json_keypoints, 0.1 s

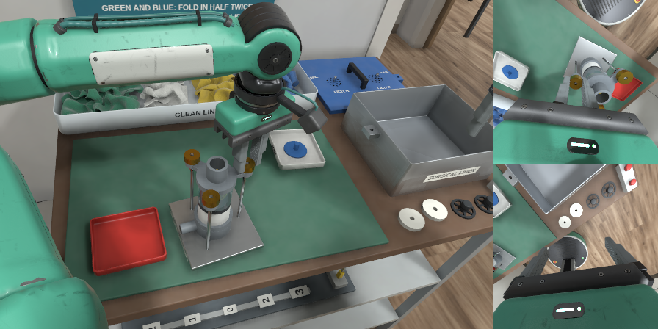R 571 -221 259, 0 0 -100, 0 -100 0, 110. L 487 193 178, 0 0 -100, -70 72 -1, 23. Base. Camera 77 190 591, 70 1 -72, 13 -98 12
{"right": {"points": [571.1, -220.5, 379.2, 570.8, -155.6, 259.1, 570.7, -285.6, 259.2]}, "left": {"points": [486.5, 194.0, 297.6, 471.9, 208.9, 177.4, 502.1, 178.0, 177.7]}, "base": [0.0, 0.0, 0.000]}

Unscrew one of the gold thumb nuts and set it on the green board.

{"right": {"points": [570.8, -220.4, 379.3, 570.7, -155.5, 259.3, 570.6, -285.5, 259.4]}, "left": {"points": [485.2, 194.6, 298.7, 469.6, 198.5, 178.6, 501.1, 188.4, 178.8]}, "base": [0.0, 0.2, 0.000]}
